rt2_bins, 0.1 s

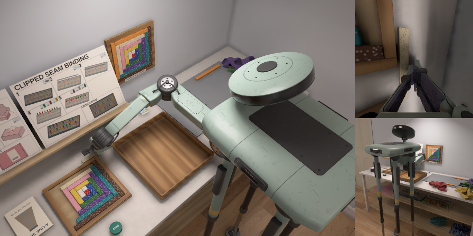R 681 412 26, 53 5 -85, 84 9 53, 0. Base. Camera -230 635 1203, 52 -42 -74, -61 -79 2

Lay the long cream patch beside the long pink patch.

0 126 128 133 127 131 128 255 128 128 128
